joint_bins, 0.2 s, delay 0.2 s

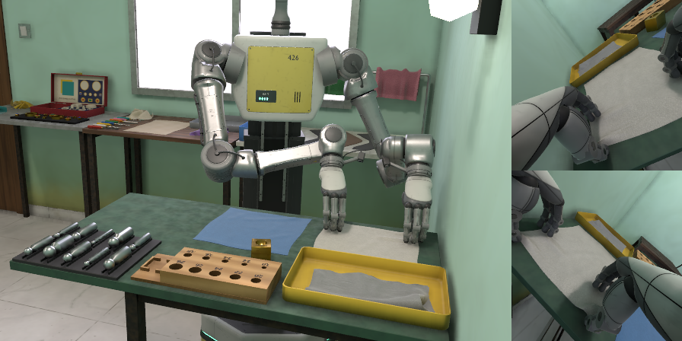R joints 45 2 -73 98 4 -105 90, 517 140 796, 2 0 -100, 99 -11 2, 54, tips 13 16 134, 25 86 136, 7 86 135, -11 86 131. L joints 10 25 -6 116 25 -82 8, 586 321 796, 3 -1 -100, -97 22 -3, 53, tips 13 -16 134, 25 -86 135, 6 -86 136, -11 -86 131. Torso joints 699. Base. Camera 1780 -116 1303, -96 3 -28, 2 100 2

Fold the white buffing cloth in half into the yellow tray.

129 128 129 128 129 129 127 82 129 130 128 128 126 128 128 126 128 128 126 128 129 128 128 126 128 128 128 86 129 125 128 128 130 128 128 131 129 128 130 128 128 128 128 128
